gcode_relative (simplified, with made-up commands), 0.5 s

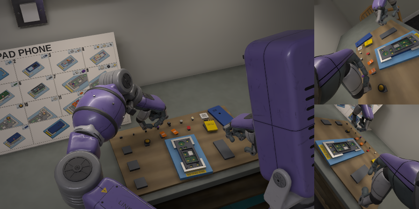R 422 -105 45, -1 0 -100, 96 28 -1, 23, tips 17 20 107, 17 73 108, 6 43 74, -10 40 66. L 596 92 48, 0 1 -100, -9 100 1, 0, tips 17 -37 106, 19 -55 108, 7 -44 71, -10 -40 63. Base. Camera -103 397 761, 71 -32 -63, -41 -91 0

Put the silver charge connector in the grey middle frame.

T1 G91 G1 X0.0 Y0.0 Z0.0 A0.0 B0.0 C0.0 S22.6
T2 G91 G1 X-101.2 Y-27.6 Z0.9 A1.5 B-0.1 C-5.1 S0.2
